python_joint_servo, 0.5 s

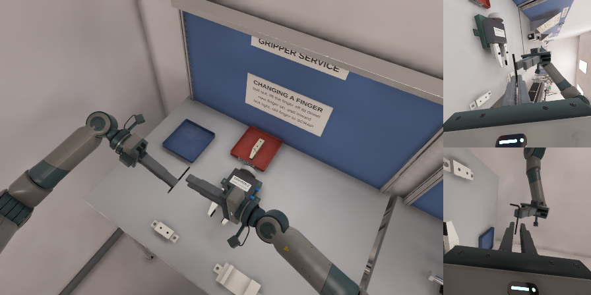R joints 37 46 -56 116 -80 17 -135, 577 -23 186, 35 93 -10, 4 10 99, 17. L joints 47 30 -41 91 112 -82 -155, 565 32 185, -31 -86 -41, -15 -39 91, 5. Torso joints 780. Base. Camera 215 -200 906, 57 14 -81, 22 -97 -1
right.servo_j([0.645, 0.802, -0.981, 2.024, -1.393, 0.305, -2.354])
right.gripper.move(0.017)
left.servo_j([0.828, 0.526, -0.721, 1.595, 1.963, -1.438, -2.699])
left.gripper.move(0.005)
torso.move(0.780)
base.move(0.000, 0.000, 0.000)

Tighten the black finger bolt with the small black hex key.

right.servo_j([0.669, 0.776, -1.012, 2.010, -1.442, 0.290, -2.307])
right.gripper.move(0.013)
left.gripper.move(0.000)
